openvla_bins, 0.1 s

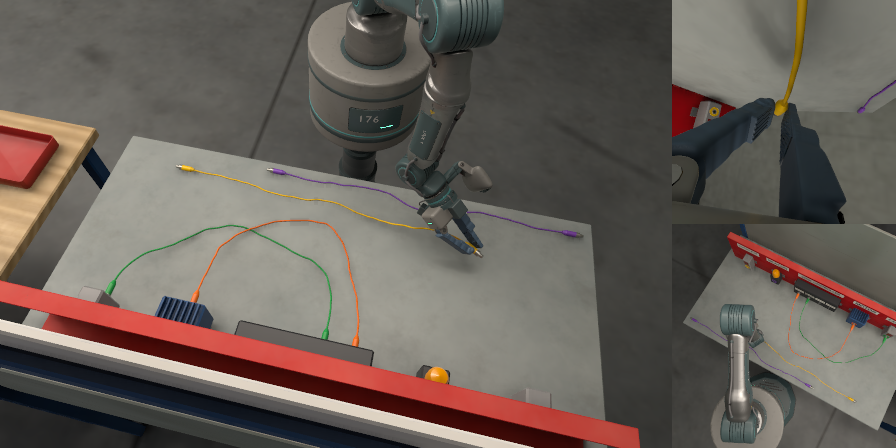R 336 50 1097, 61 74 29, 69 -68 27, 13. Base. Camera 1917, 2 -50 -86

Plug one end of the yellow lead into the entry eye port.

134 139 120 128 133 140 0 128 128 128
